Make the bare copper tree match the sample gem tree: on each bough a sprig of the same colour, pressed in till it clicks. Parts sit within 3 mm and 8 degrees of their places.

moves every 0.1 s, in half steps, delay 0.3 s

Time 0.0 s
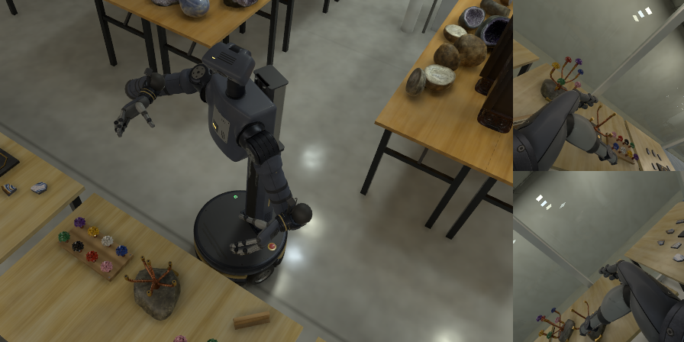C551 R408792534527521406404503473096t515488623i521606624m504606625r487607622l472604602e385836635 L502818445404518522522496598096t515512623i521394624m504394625r487393622l472396602e553879498

hold
R500494500 L500494500
R500482500e500482500 L500482500e500482500
R500464500e500464500 L500464500e500464500
R501450502e499452498 L501452502e500454497
R501448502e496450495 L501448502e503452493
R500452500e498454497 L500452500e502454496
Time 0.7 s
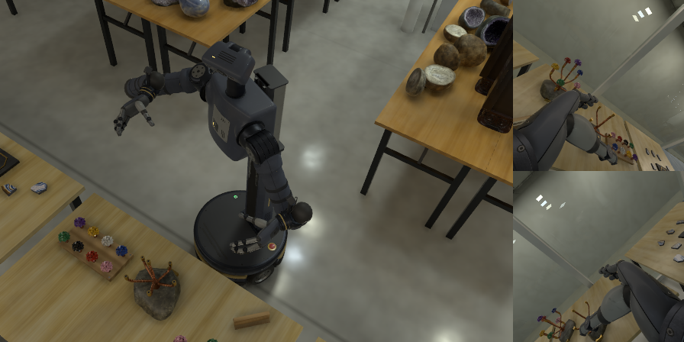C551 R408788534527521406404503473096t515488623i521606624m504606625r487607622l472604602e385832635 L502814445404518522522496598096t515512623i521394624m504394625r487393622l472396602e554876498

R499458498e500458500 L499458498e500458500
R500464500e502464503 L500464500e499462506
R498476501e506474508 L501476502e495470511
hold
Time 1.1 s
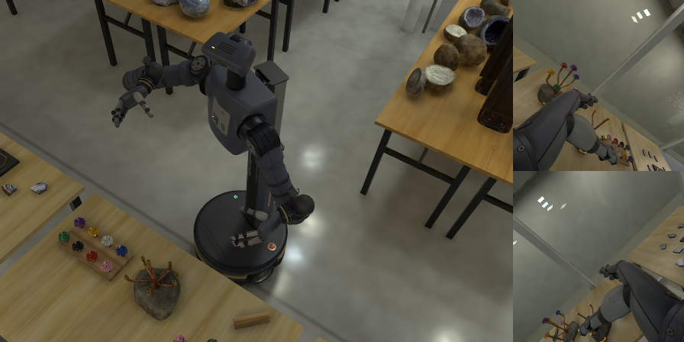C551 R408778534527521406404503473096t515488623i521606624m504606625r487607622l472604602e385822634 L502804445404518522522496598096t515512623i521394624m504394625r487393622l472396602e554866497

R501500502
L499500498
hold
hold
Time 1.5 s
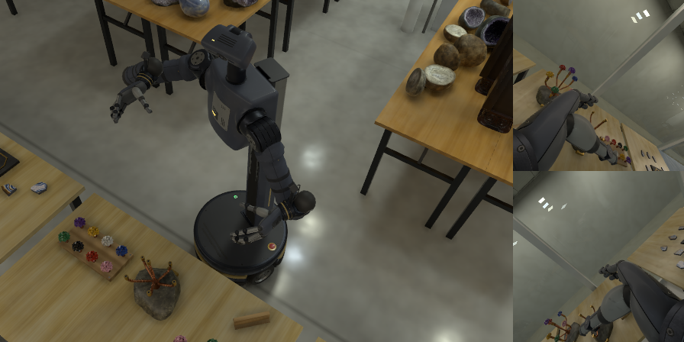C551 R408775534527521406404503473096t515488623i521606624m504606625r487607622l472604602e385819635 L502801445404518522522496598096t515512623i521394624m504394625r487393622l472396602e553862498

B500500502
B498500509
B496500519
R502498499 L503500500 B494500531
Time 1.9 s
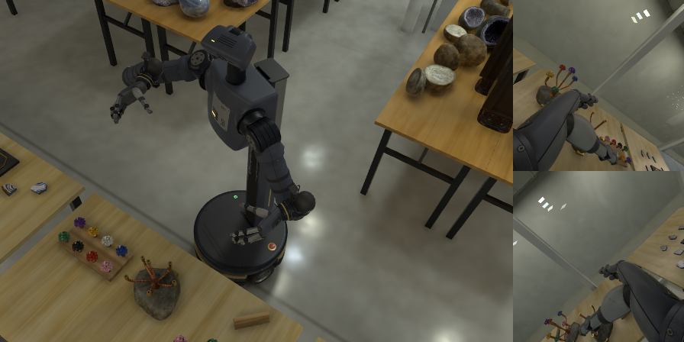C551 R408775534527521406404503473096t515488623i521606624m504606625r487607622l472604602e385819635 L502801445404518522522496598096t515512623i521394624m504394625r487393622l472396602e553862498

R503498498 B492500541
L504500500 B490500551
B488499559
R503500501 B486499567
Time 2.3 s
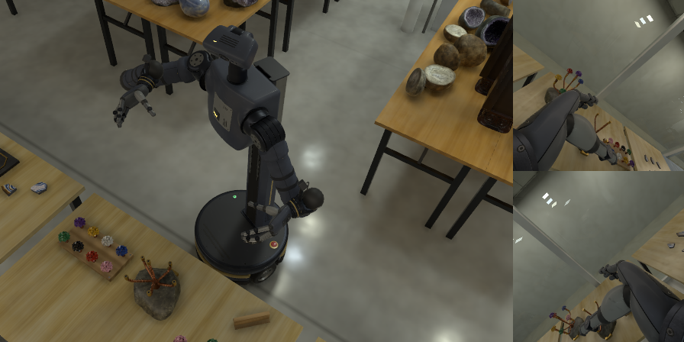C551 R413775529533521408406503466096t515488623i521606624m504606625r487607622l472604602e384819629 L512801446403518516515496599096t515512623i521394624m504394625r487393622l472396602e559862501

L504500503 B485499572
B485499575
B484499579
R500500500 L500498500 B484499581
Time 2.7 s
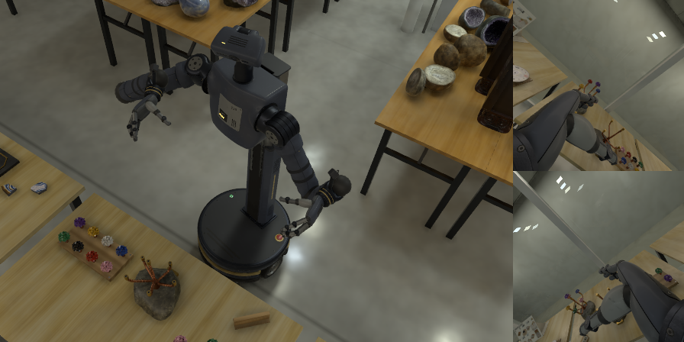C551 R432775514552521417415503447096t515488623i521606624m504606625r487607622l472604602e383819604 L547801454402518495495496600096t515512623i521394624m504394625r487393622l472396602e582862519

B484499581
B484499579
B484499576
B485499572
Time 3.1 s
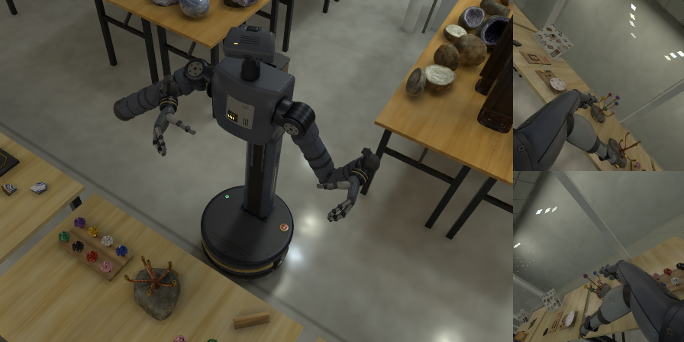C551 R453775504568521430428503431096t515488623i521606624m504606625r487607622l472604602e386819585 L578801468405518475474496596096t515512623i521394624m504394625r487393622l472396602e596862537

B487499566
B489499558
L496500498 B490499549
R496500499 B492499539
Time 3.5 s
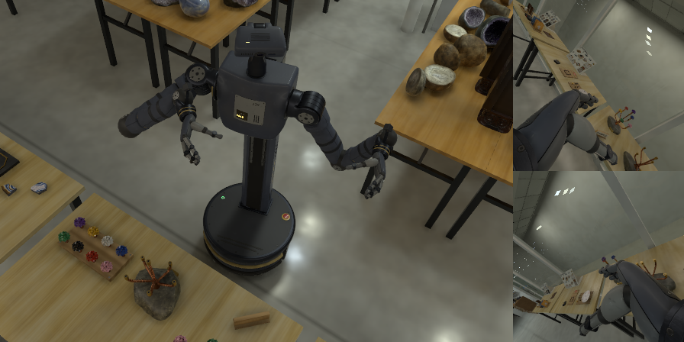C551 R481775498583521448447503415096t515488623i521606624m504606625r487607622l472604602e397819557 L611801494414518453451496587096t515512623i521394624m504394625r487393622l472396602e613862568

B494500529
B496500519
L497500497
R497500497
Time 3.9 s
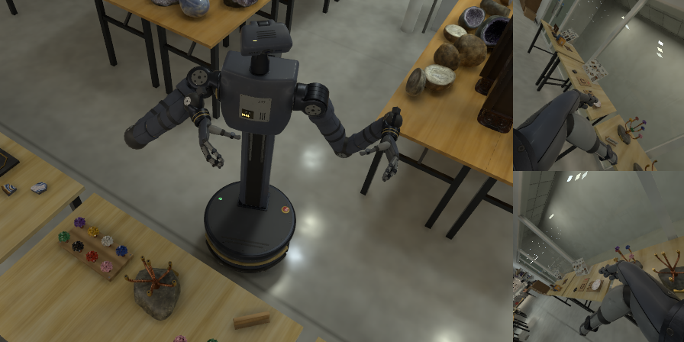C551 R495775497589521459457503410096t515488623i521606624m504606625r487607622l472604602e404819546 L624801509420518442441496581096t515512623i521394624m504394625r487393622l472396602e617862583

L497500497
R498500500
hold
hold
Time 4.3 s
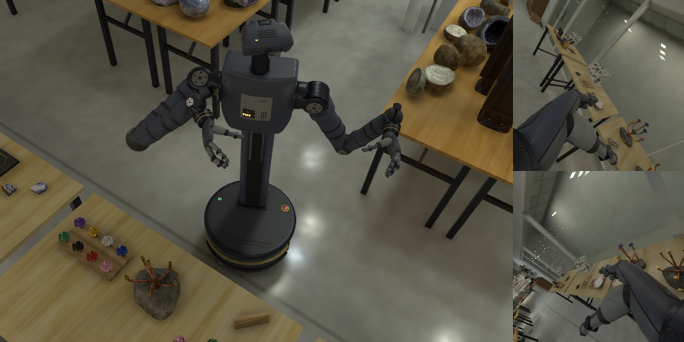C551 R496775497589521460459503409096t515488623i521606624m504606625r487607622l472604602e405819545 L625801511421518441440496580096t515512623i521394624m504394625r487393622l472396602e617862585

hold
hold
E499500
E485502
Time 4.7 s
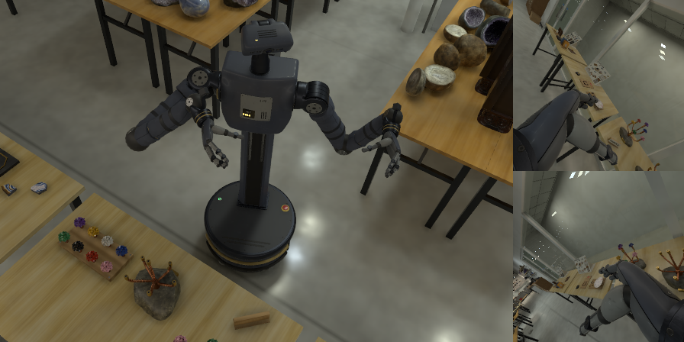C551 R496775497589521460459503409096t515488623i521606624m504606625r487607622l472604602e404819545 L625801511421518441440496580096t515512623i521394624m504394625r487393622l472396602e617862585

E457504
E422508
E391511
E371513
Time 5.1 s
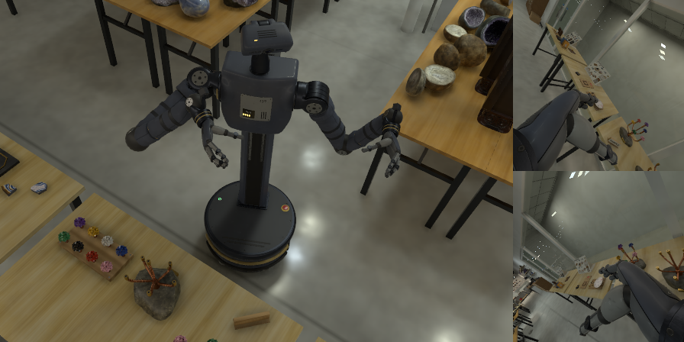C551 R496775497589521460459503409096t515488623i521606624m504606625r487607622l472604602e404819545 L625801511421518441440496580096t515512623i521394624m504394625r487393622l472396602e617862585

E366513
E377512
E403510
E439506
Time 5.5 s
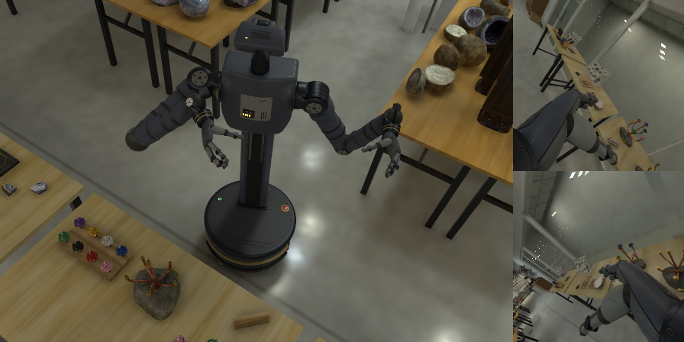C551 R496775497589521460459503409096t515488623i521606624m504606625r487607622l472604602e404819545 L625801511421518441440496580096t515512623i521394624m504394625r487393622l472396602e617862585

hold
hold
hold
hold
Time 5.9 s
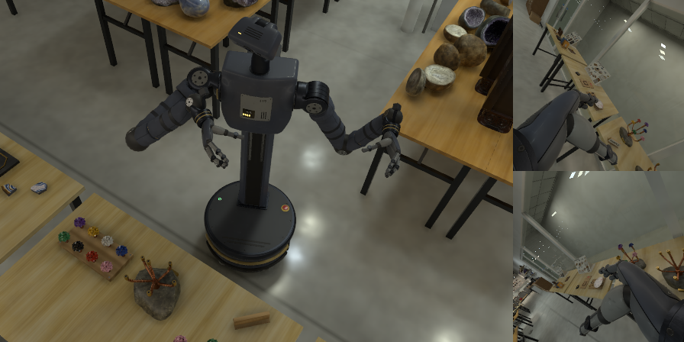C551 R496775497589521460459503409096t515488623i521606624m504606625r487607622l472604602e404819545 L625801511421518441440496580096t515512623i521394624m504394625r487393622l472396602e617862585

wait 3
Rr500499500
Ri501500500m501500500r500482501l500495503
Ri502500500r501452490l503467506
Rm502500500r502437461l507440489
Ri502500500r502455449l507441460
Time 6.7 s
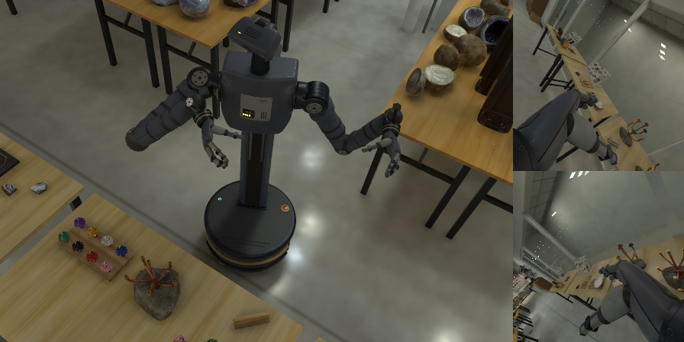C551 R496775497589521460459503409096t515488623i521606624m504606625r487607622l472604602e404819545 L625801511421518441440496580096t515512623i521394624m504394625r487393622l472396602e617862585

Rr502480459l502468454
Rr501497482l501494468
Rr500499496l501501491
R497502500t500503501i500494501m500497500r500501495l501501496
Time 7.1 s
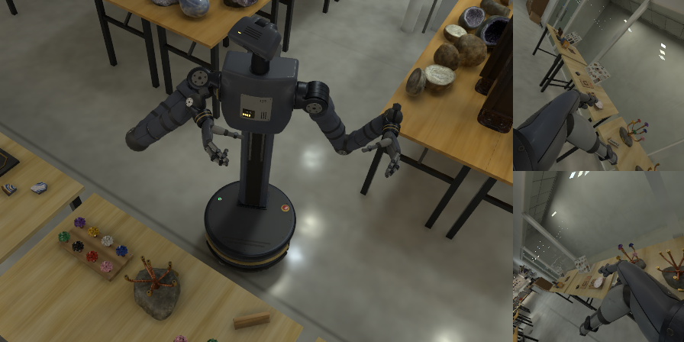C551 R496775497589521460459503409096t515488623i523605624m506606625r489541580l478539581e404819545 L625801511421518441440496580096t515512623i521394624m504394625r487393622l472396602e617862585

R488510497501502502500t500511501i500485501m500488500
R474522492502506503500t500511501i500486501
R452538487506510505500t500513500i500489500m500488500r500500499
R435550482509514508500t500511500i500489500m500488500
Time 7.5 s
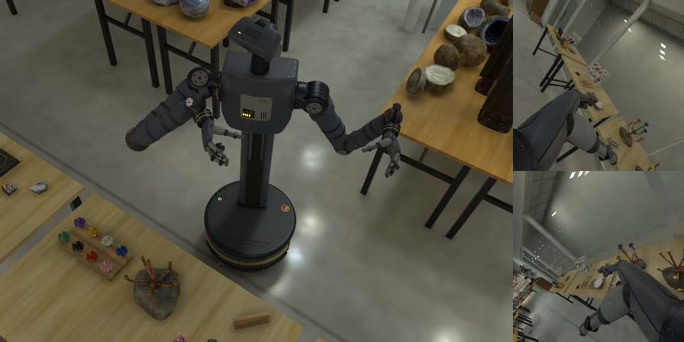C551 R495775497589522460459503409096t515489623i524602625m506605625r490540568l479539561e404819546 L625801511421518441440496580096t515512623i521394624m504394625r487393622l472396602e617862585

R427558478513518510500t500513500i500496500m500488500
R424560478514522512500t500507500i500496500m500495500
R423560476515524513500t500505500i500497500m500495500
R423558476515524513500t500505500i500496500r500500499l500500499e472490552
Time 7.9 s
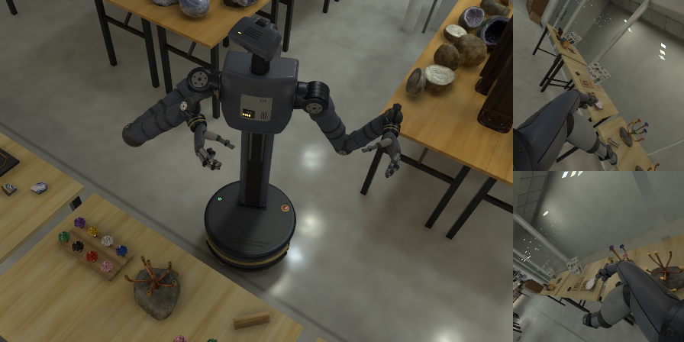C551 R484784493584528454451505413067t515505624i524585626m506588625r490540566l479539560e396822558 L625801511421518441440496580096t515512623i521394624m504394625r487393622l472396602e617862585

R423558476515526513500t500501500i500499500l500499500e476488544
R423558476517528515500t500508499i500496499m500496499l500500499e482488532
R423558476518528517500t500499500i500500499m501500500l500500501
R425558475518528517500
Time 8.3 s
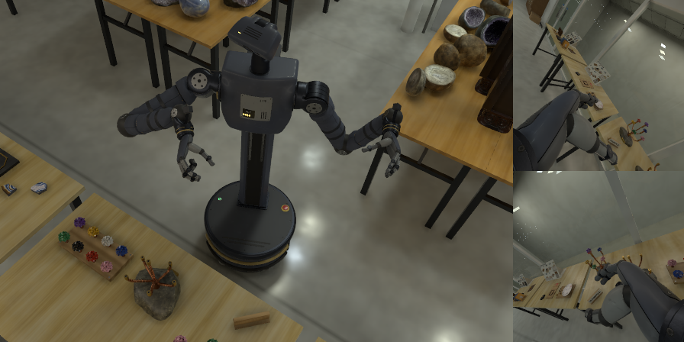C551 R467797488572541444436509424054t515513624i524581626m506582625r490540566l479539559e390820569 L625801511421518441440496580096t515512623i521394624m504394625r487393622l472396602e617862585

R425558475517528515500i500502500r500500501
R425558475517528515500
R424558473517528515500m499500500
R424558473517526515500
